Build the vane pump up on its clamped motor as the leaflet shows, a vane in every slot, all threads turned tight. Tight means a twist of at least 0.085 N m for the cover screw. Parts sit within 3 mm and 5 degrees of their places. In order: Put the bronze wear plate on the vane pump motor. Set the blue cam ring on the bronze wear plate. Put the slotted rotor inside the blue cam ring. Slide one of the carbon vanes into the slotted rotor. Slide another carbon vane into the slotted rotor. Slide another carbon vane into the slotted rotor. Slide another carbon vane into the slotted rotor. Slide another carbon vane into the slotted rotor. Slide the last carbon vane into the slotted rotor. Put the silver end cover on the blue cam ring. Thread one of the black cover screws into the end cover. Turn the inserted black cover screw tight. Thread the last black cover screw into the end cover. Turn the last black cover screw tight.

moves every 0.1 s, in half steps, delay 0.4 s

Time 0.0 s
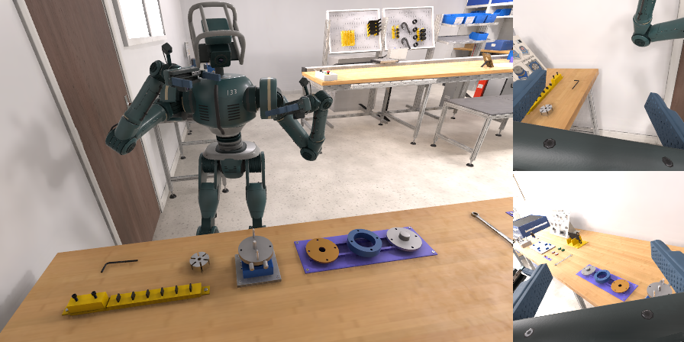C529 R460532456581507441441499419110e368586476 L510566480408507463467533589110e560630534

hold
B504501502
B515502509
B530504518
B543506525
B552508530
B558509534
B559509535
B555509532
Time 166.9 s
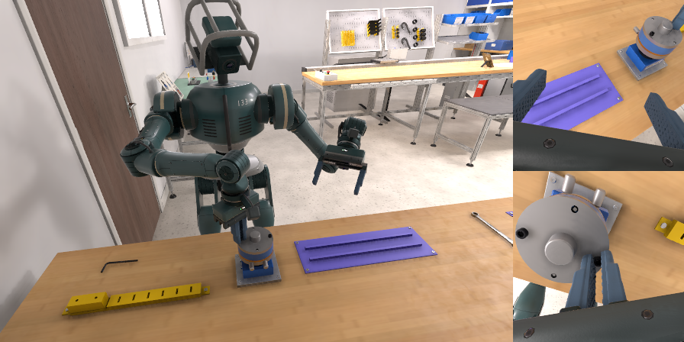C529 R483619377500600501421500439009e416573410 L551603406459558430414500551110e574626496

R500500500498610501500
R500500500500612500500
R500500500500612500500
R500500500500610500500
R500500500500612500500
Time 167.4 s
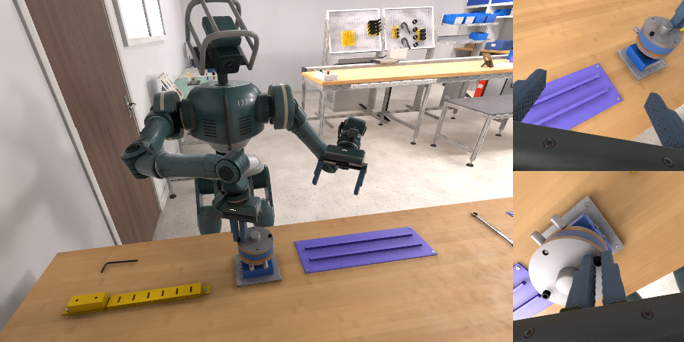C529 R484619377500600500407500537009e417576410 L551603406459558430414500551110e574626496

R500500500500604500500
R500500500500572500500
R500500500500534500510
R500500500500512500508
hold
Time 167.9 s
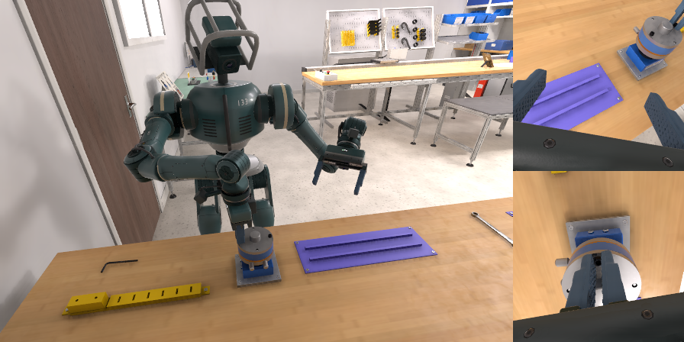C529 R484619377500600500484500599009e417578410 L551603406459558430414500551110e574626496

hold
hold
hold
R500500500500452500500
R500500500500406500500
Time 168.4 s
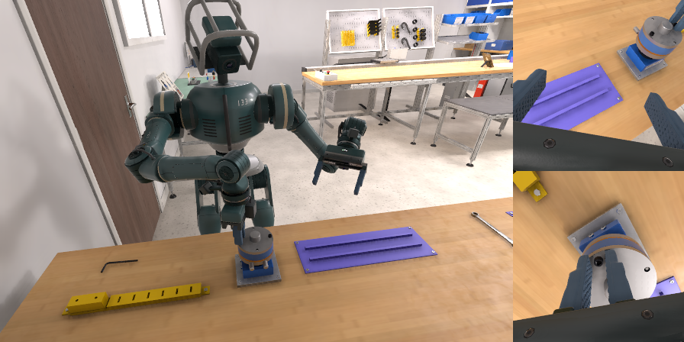C529 R484619377500600500519500598017e418579411 L551603406459558430414500551110e574626496

R500500500500388500500
R500500500500390500500
R500500500500390500500
R500498500500386500500
R500498500500386500500
R500500500500388500500
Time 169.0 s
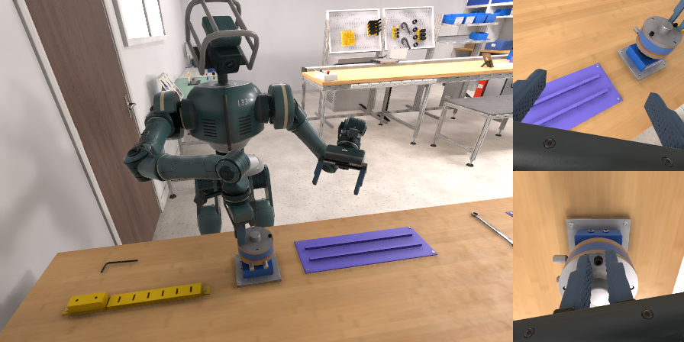C529 R484619377500600500456500590017e417577410 L551603406459558430414500551110e574626496

R500500500500388500500
R500500500500388500500
R499500498500388500500
R499500498500388500500
R500500500502388499500
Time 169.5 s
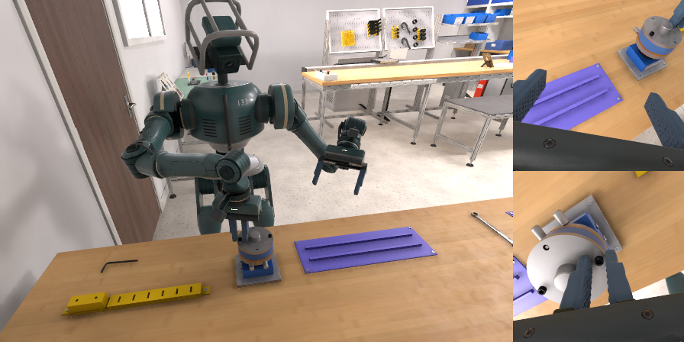C529 R484619377500600500400500507017e417575410 L551603406459558430414500551110e574626496

R501500502502388499500
R500500500500388500500
R500500500500388500500
R500500500500388500500
R500500500500388500500
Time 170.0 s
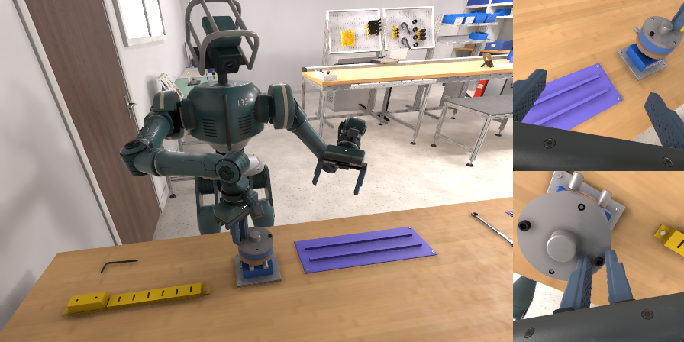C529 R484619377500600501443500418017e416573410 L551603406459558430414500551110e574626496

R500500500500388500500
R500500500500386500500e498504501
R500500500500386500500
R500500500500388500500
R500500500500388500500
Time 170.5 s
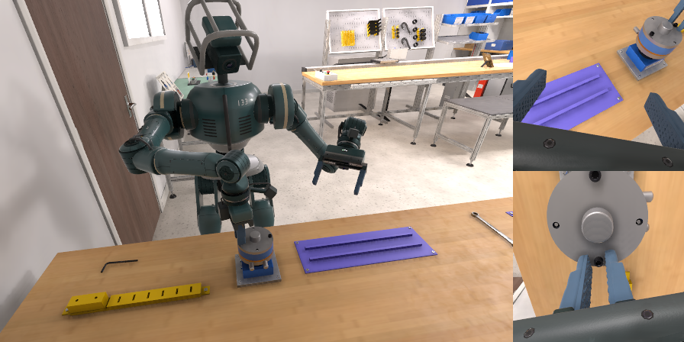C529 R484619377500600500542500409017e416571410 L551603406459558430414500551110e574626496

R500500500500388500500
R500500500500388500500
R500500500500390500500
R500500500500388500500
R500500500500396500500
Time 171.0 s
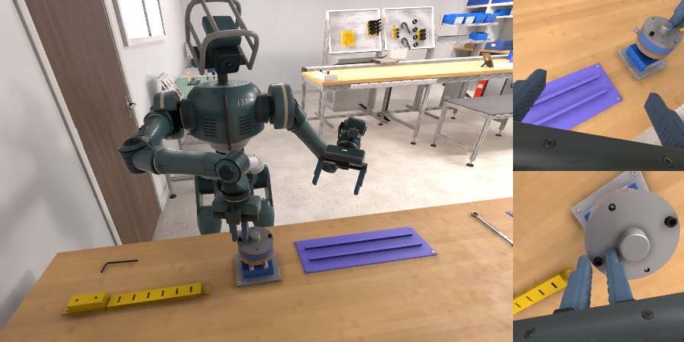C529 R484619377500600500600500492017e416571410 L551603406459558430414500551110e574626496

R500500500500434500500
hold
hold
R500500500500500500483
hold
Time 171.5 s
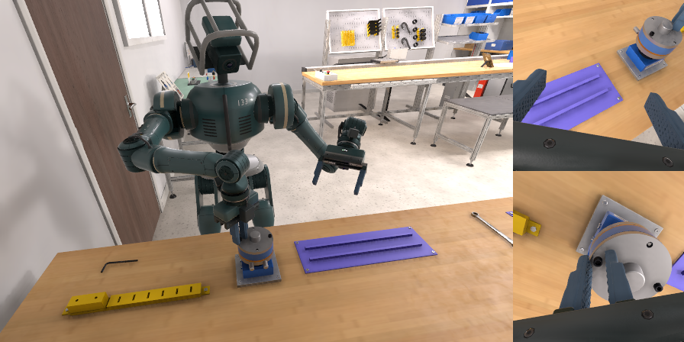C529 R484619377500600500563500578017e415570410 L551603406459558430414500551110e574626496

hold
hold
R500500500500508500500
R500500500500546500500
R500500500500588500500
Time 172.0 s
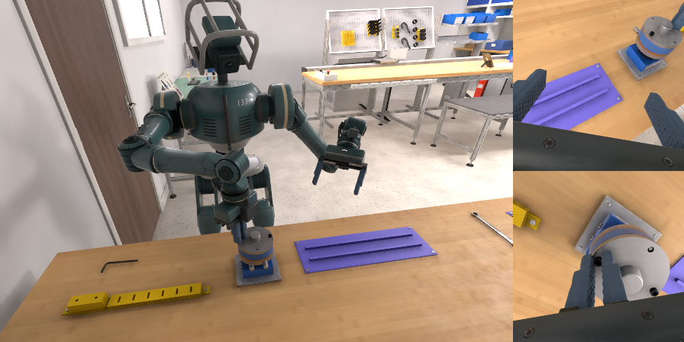C529 R484619377500600500559500581009e415570410 L551603406459558430414500551110e574626496

R500500500500608500500
R500500500500610500500
R501500502500610500500
R501500502500612500500
R501500502500612500500
